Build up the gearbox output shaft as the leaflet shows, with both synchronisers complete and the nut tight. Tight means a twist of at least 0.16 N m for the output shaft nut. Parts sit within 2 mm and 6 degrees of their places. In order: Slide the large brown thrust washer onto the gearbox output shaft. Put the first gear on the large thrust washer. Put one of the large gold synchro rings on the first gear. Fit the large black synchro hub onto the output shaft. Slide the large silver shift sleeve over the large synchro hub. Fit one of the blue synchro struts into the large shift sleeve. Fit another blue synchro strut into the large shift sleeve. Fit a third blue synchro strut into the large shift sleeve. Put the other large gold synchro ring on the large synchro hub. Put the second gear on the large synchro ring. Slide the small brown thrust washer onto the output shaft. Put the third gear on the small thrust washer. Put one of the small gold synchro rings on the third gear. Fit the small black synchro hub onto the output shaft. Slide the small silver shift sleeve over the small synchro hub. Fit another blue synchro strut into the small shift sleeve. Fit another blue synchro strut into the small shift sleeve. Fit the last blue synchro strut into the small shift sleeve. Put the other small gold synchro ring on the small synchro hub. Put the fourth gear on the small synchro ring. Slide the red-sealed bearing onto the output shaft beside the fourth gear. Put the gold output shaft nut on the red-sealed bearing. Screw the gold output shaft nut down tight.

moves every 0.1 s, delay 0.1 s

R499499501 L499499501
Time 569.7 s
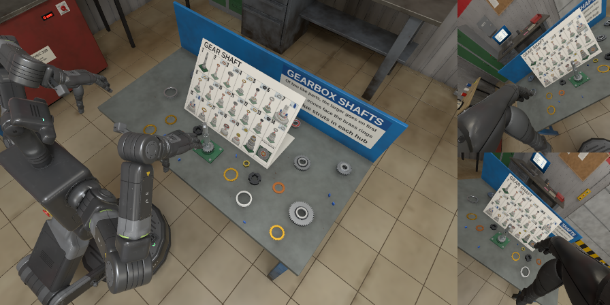C560 R464678350500600500559500581096t515488623i521606624m504606625r487607622l472604602e441677270 L389672401500600500441500419096t515512623i521394624m504394625r487393622l472396602e315646430

Lm500502500
Li498500500m500519499r500511501l500502501
Li496500500m500544485r500542494l502524507
Li495500500m501555462r502563467l506554496
Lm502540457r503550448l507561468
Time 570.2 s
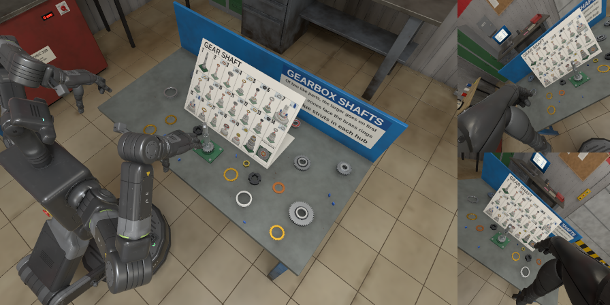C560 R464678350500600500559500581096t515488623i521606624m504606625r487607622l472604602e441677270 L389672401500600500441500419080t515512623i517394624m504439609r488438613l474424609e315646430

Li498500500m502517469l505538455
Ll501511465
Lm500501494l500500486
Lm500500496r500500495l501500495
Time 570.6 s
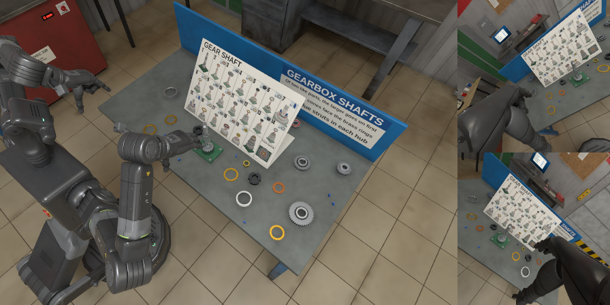C560 R464678350500600500559500581096t515488623i521606624m504606625r487607622l472604602e441677270 L389672401500600500441500419072t515512623i515395624m506456577r490460571l478462563e315646430

Rm500498500 Lm500500497l501499497
Ri498500500m500481499r500489501l500498501 Ll500499497
Ri496500500m500456485r500458494l502476507 Ll500499499
Ri495500500m502445462r502437467l506446496
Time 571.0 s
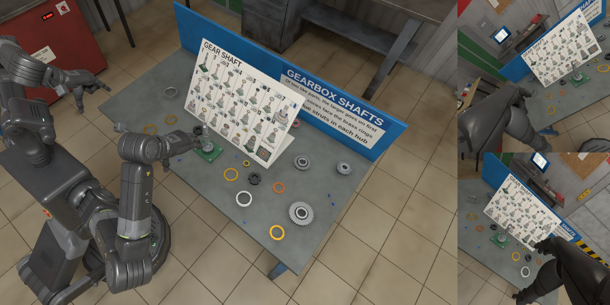C560 R464678350500600500559500581091t515488623i519605624m504583622r487589622l472597606e441677270 L389672401500600500441500419072t515512623i515394624m506456575r490460566l479461560e315646430

Rm502460456r503450448l507439468
Ri498500500l505462455
Rl501489465
Rm500499494l500500486
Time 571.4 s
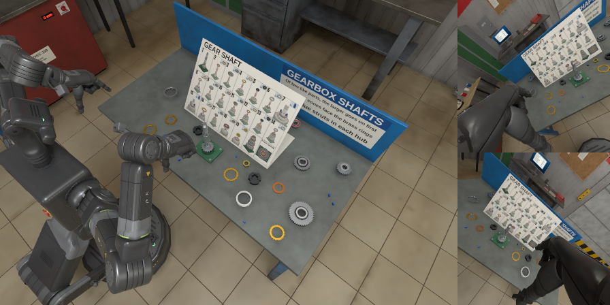C560 R464678350500600500559500580071t515488623i516605624m506544579r490540571l479538566e441677270 L389672401500600500441500419072t515512623i515394624m506456575r490460566l479461560e315646430

Rm500500495r500501495l501500495
R499497500l501501497 L499498500
R498491500l500501497e499493498 L498492499e507498503
R498484499r500500499l500501499e497484496 L497484499e510493505
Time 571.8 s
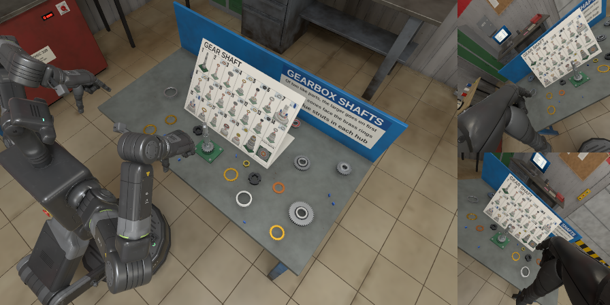C560 R464677350500600500559500581072t515488623i515605624m506544574r490541567l479539560e441676269 L389671400500600500441500419072t515512623i515394624m506456575r490460566l479461560e316646430

R498477499501500499500e496476495 L498477499500500499500e509487504
R498473499e495472496 L498474500e508484501
R498471500e495470497 L499472500e507483499
R499473502e495470498 L499474501e506482499
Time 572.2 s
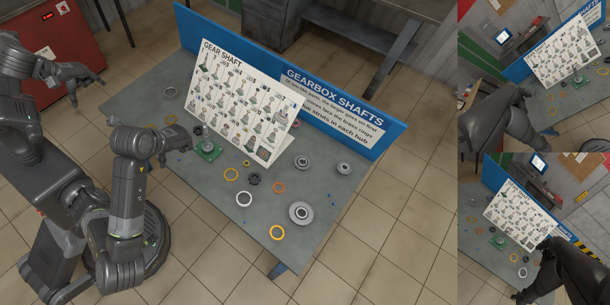C560 R464667349501600501559499581072t515488623i515605624m506544574r490540566l479539560e438665268 L388661400501600500441501419072t515512623i515394624m506456575r490460566l479461560e319640431

R500476502e496472497 L500476502e504482499
R500478502e497474497 L500478502e503482499
R500479502e498476497 L500479502e503482499
R500479502e498476498 L500479502e503482499
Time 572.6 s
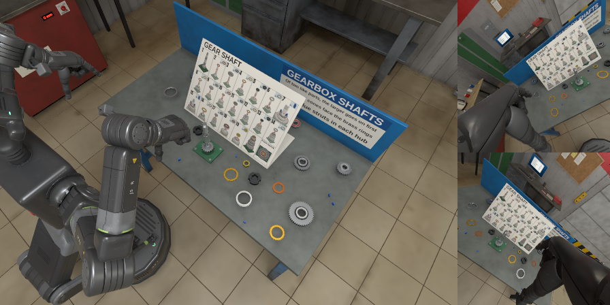C560 R464657349500600501559499581072t515488623i515606624m506544574r490540566l479539560e437654267 L388651400501600500441501419072t515512623i515394624m506456575r490460566l479461560e320633431

R500478502e498476498 L500479502e503483499
R500479502e499476499 L500479502e504483499
R500478502e499475499 L500478502e504483500
R500478502499500500500e499475499 L500478503e504483500
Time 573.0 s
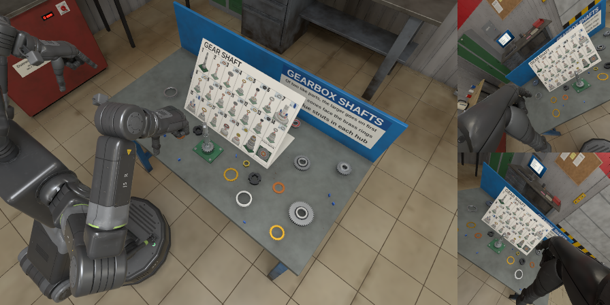C560 R464649349500600501559499581072t515488623i515606624m506544574r490540566l479539560e436644266 L388643400501600500441501419072t515512623i515394624m506456575r490460566l479461560e321626431

R500478502e499476499 L500479503e505484500
R500480502e500478499 L500481503e505484501
R500482503e501480498 L500482502e503483501
R500487503e502484497 L500487502e502484501
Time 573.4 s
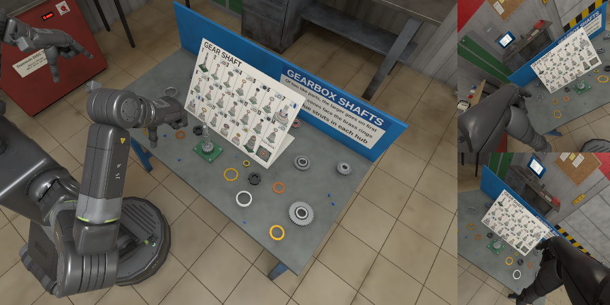C560 R464641350500600500559500581072t515488623i515606624m506544574r490540566l479539560e436634266 L389635400501600500441501419072t515512623i515394624m506456575r490460566l479461560e322619431

R500493502 Le501491501
hold
hold
hold
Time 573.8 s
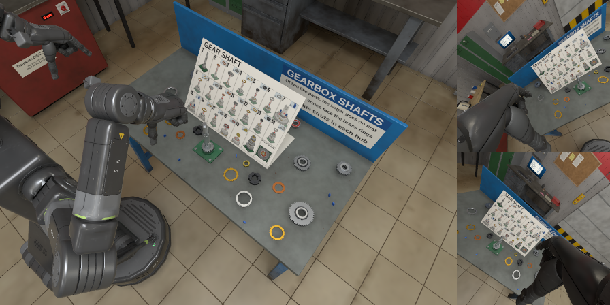C560 R464640350500600500559500581072t515488623i515606624m506544574r490540566l479539560e436632266 L389634401500600500441500419072t515512623i515394624m506456575r490460566l479461560e322617432

hold
hold
B500499499
B502495497
B505487494
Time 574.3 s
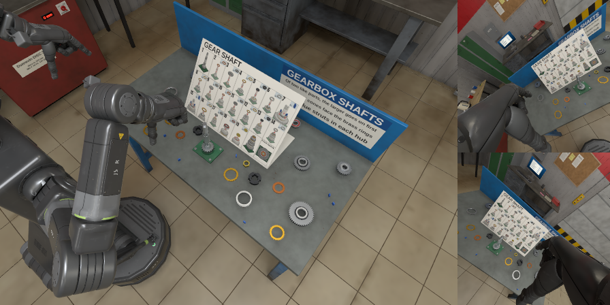C560 R464639350500600500559500580072t515488623i515606624m506544574r490540566l479539560e437632265 L389633400501600500441501419072t515512623i515394624m506456575r490460566l479461560e323617432

R502500501500500501500 L502499501500500501500 B507479490
L505500500 B510471487
B512465483
B514459481
